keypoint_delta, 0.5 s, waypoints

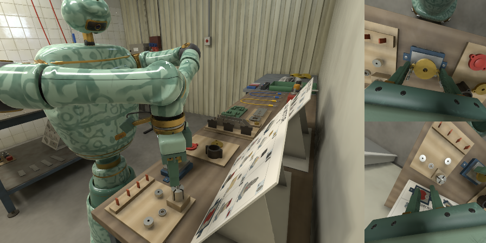R -35 275 342, 0 100 0, -20 0 98, 24. L -41 368 566, 0 100 -1, 57 1 82, 74. Base. Camera 433, -2 38 93, 100 5 0

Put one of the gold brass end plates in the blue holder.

R500500500 L500519500495500493505499509 B500500500
